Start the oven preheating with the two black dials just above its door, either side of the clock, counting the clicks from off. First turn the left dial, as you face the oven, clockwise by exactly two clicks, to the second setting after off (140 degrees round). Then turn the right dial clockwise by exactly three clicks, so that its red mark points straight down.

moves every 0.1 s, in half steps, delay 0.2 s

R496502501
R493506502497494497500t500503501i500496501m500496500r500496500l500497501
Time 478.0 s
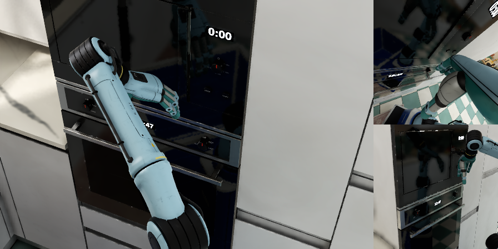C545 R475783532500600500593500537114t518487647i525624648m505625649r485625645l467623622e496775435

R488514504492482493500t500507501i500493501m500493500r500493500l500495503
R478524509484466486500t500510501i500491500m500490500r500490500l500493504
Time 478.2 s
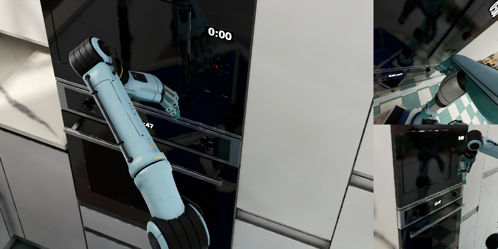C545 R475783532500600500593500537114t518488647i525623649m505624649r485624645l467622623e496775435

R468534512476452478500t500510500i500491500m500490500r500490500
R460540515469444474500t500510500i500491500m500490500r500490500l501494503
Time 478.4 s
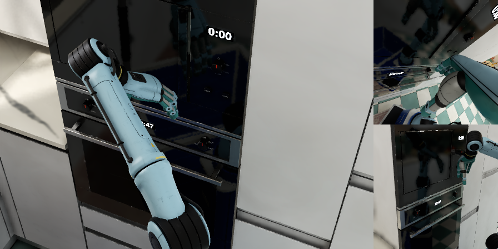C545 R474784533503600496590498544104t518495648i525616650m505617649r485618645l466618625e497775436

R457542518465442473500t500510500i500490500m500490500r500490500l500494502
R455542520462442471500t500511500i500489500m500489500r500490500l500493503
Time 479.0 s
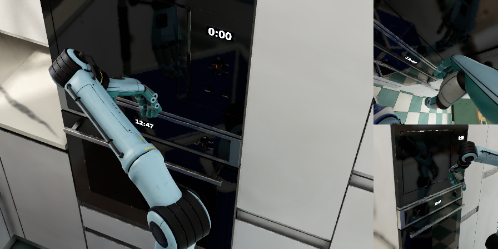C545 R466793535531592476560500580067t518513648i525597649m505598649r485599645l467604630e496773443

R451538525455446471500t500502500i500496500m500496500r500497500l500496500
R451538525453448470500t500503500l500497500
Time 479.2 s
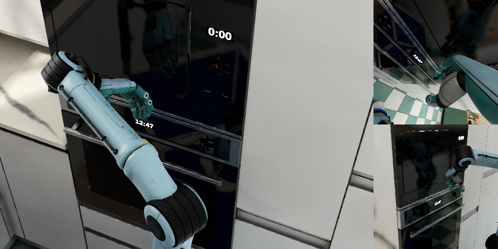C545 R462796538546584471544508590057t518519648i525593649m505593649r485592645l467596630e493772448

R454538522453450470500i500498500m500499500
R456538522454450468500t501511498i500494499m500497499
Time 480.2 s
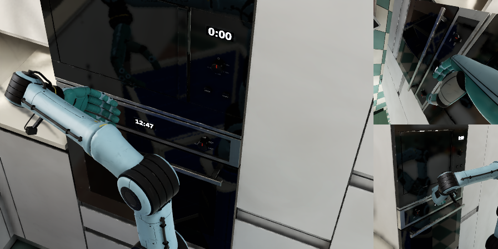C545 R448808547594529482495563577050t518522648i525590649m505589649r485591645l467593630e477770466

R470532517452456463500
R472530518452456463500
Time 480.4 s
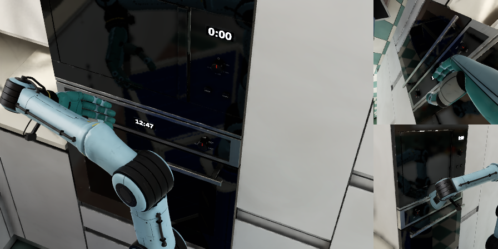C545 R446809548597521489493571570050t518522648i525590649m505589649r485591645l467593630e476770467

R474528518452456461500
R474528518450456461500
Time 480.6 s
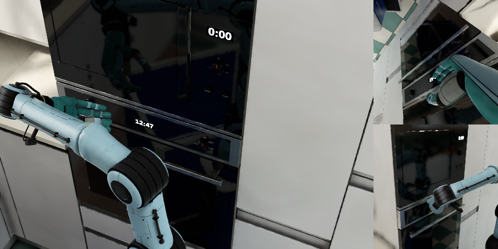C545 R444812550600507502493583555050t518522648i525590649m505589649r485591645l467593630e472770471

R474526518450458461500
R474524518450458461500
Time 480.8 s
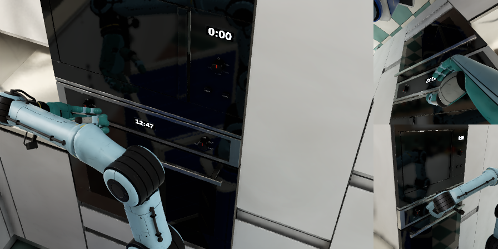C545 R442813552599499512495589545050t518522648i525590649m505589649r485591645l467593630e471771471

R474526520451458459500
R475526521451460459500
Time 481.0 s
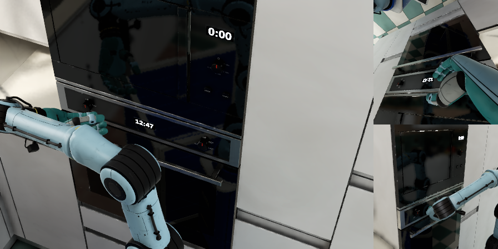C545 R440814554596491525501595532050t518522648i525590649m505589649r485591645l467593630e469771473

R475524521451460459500
R475524523452462457500
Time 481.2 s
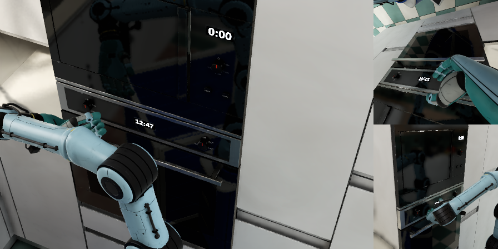C545 R438816556591484538509598519050t518522648i525590649m505589649r485591645l467593630e467771474

R472522524452462457500
R471524526450464456500
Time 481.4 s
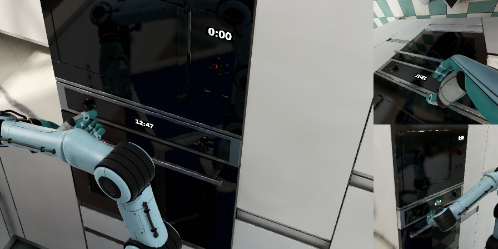C545 R435818559582479554523597504050t518522648i525590649m505589649r485591645l467593630e465772475

R471522528450464456500
R472522530448466456500
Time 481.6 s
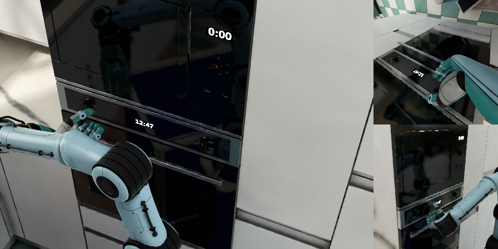C545 R433820562572478565535593493050t518522648i525590649m505589649r485591645l467593630e463772475

R473522535449468454500
R471522538446472455500
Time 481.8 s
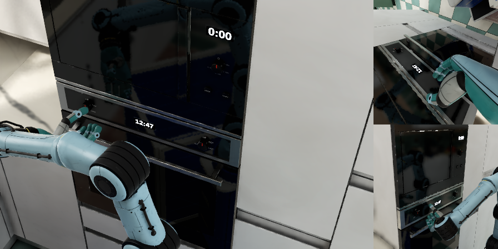C545 R431821564565479573544588486050t518522648i525590649m505589649r485591645l467593630e462772476

R469524544446474455500
R473522545450478461500
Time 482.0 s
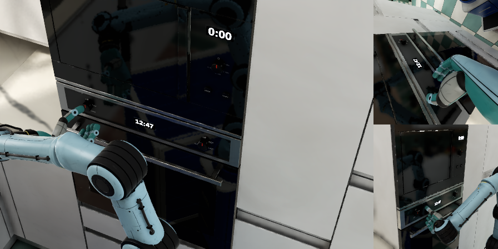C545 R428823568553484583560576476050t518522648i525590649m505589649r485591645l467593630e460772477

R477520545459482466500
R487514542470488476500
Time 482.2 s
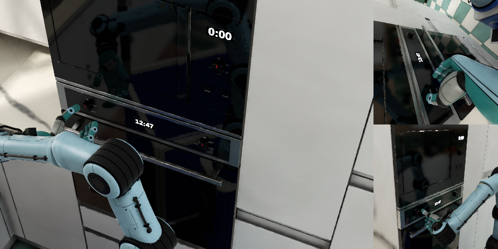C545 R425825572546491588571564470050t518522648i525590649m505589649r485591645l467593630e458773479

R496510539480492484500
R504506536488496491500
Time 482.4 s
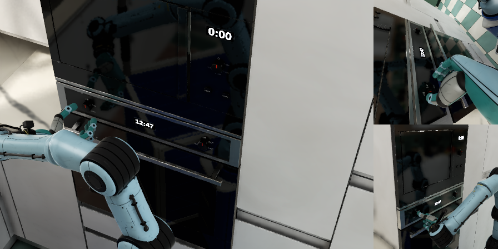C545 R424827575542496591576556467050t518522648i525590649m505589649r485591645l467593630e457773480

R507504528
R503504520
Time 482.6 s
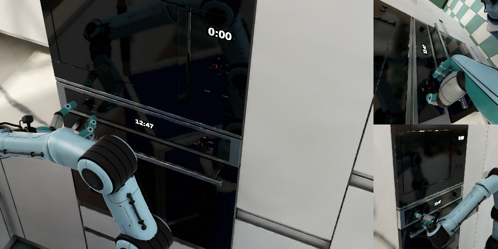C545 R424827578540499591579551466050t518522648i525590649m505589649r485591645l467593630e455774481

hold
hold
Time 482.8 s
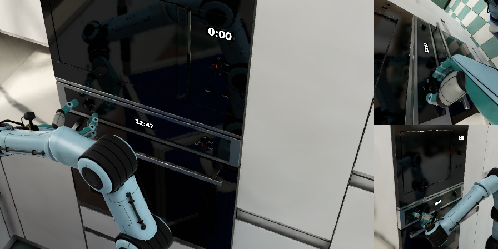C545 R424827580540500592579550465050t518522648i525590649m505589649r485591645l467593630e455774482

hold
hold
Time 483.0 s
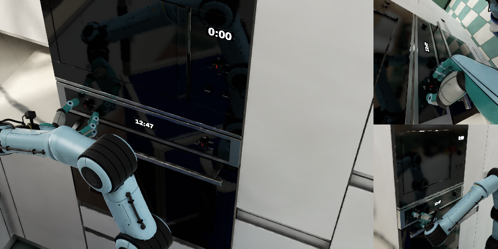C545 R425828581540500592579550465050t518522648i525590649m505589649r485591645l467593630e455774483

hold
hold
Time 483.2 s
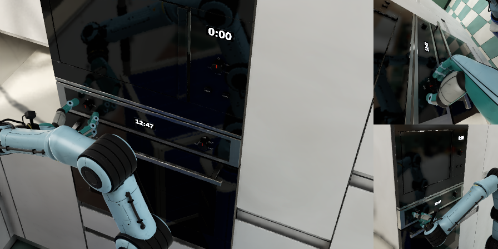C545 R425828581540500592579550465050t518522648i525590649m505589649r485591645l467593630e455774483

R495504502
hold
R495504502
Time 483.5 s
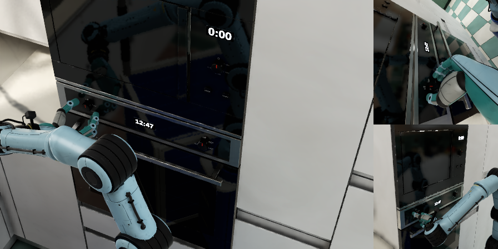C545 R425828581540500592579550465050t518522648i525590649m505589649r485591645l467593630e455774483

hold
hold
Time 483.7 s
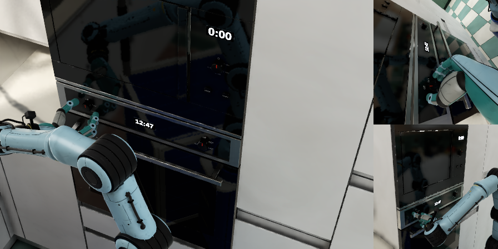C545 R424828581540500592579550465050t518522648i525590649m505589649r485591645l467593630e455774483

R497502503t500503500i500499500m500498500r500498500l500498500
R497500508t500507500i500495500m500494500r500494500l500494500
Rt500510500i500492500m500491500r500491500l500492500
Rt500511500i500490500m500490500r500490500l500490500
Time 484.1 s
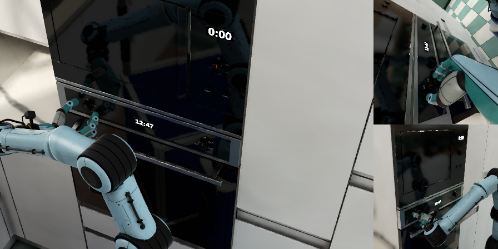C545 R424828581540500592579550465049t518523648i525590649m505589649r485590645l467592630e455774483

Rt500506500i500489500r500490500l500490500
Rt500504500i500496500m500495500r500495500l500495500
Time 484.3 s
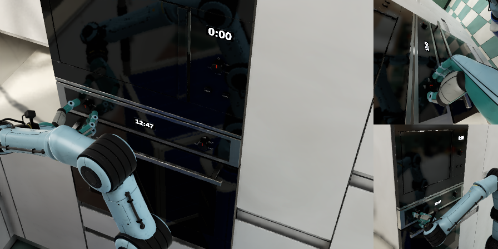C545 R424828582540500592579550465038t518529648i525585649m505584649r485585645l467587630e455774483

Rt500503500i500499500m500496500r500496500l501496500
Rt500508498i500496499m500499499r500497500l501496500
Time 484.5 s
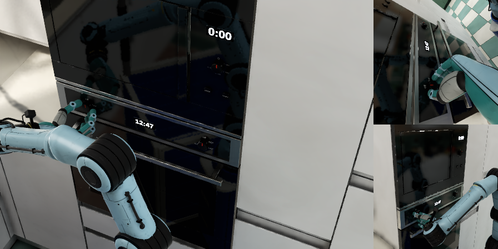C545 R424828582540500592579550465025t518534648i525578649m505577649r485577645l467579630e455774483

Rt501512496i500493498m500498499r500497500
R497504501502500505500t501512496i500493498
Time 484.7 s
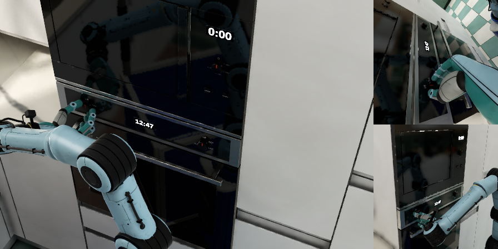C545 R424828582540500592579550465024t518535649i525578649m505575649r485575645l467577630e455774483

R497504501513500528500t501512496i499492498m500497499
R498502499526500558500
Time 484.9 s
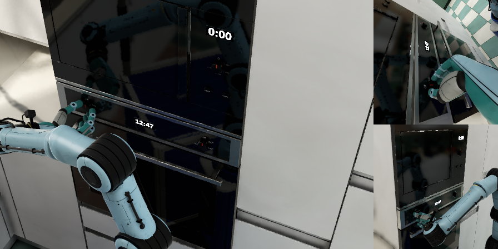C545 R424828582540500592579550465022t518537648i525577649m505575649r485573645l468575630e455774483

R498502499537498590500t501515496i499491498
R498502499546498613500t501516495i500491497
